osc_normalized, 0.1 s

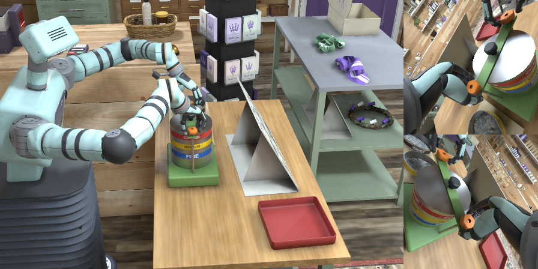R 555 -70 1004, -1 0 -100, 84 55 -1, 36, tips 13 15 104, 18 64 106, 3 63 105. L 554 128 1004, -1 1 -100, -90 43 1, 36, tips 13 -15 105, 17 -63 105, 3 -64 105. Base. Camera 487 -1530 1847, 6 86 -51, 100 -7 -1

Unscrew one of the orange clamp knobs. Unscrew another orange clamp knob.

[0.000, 0.000, 0.000, 0.001, 0.001, -0.332, 0.15, 0.001, 0.007, 0.000, -0.003, -0.012, -0.003, 0.000, -0.009, 0.000, 0.001, 0.002, -0.003, 0.000, 0.006, -0.336, 0.15, 0.001, -0.013, 0.000, 0.000, 0.009, 0.000, 0.000, 0.007, 0.000, 0.000, 0.000, 0.000]
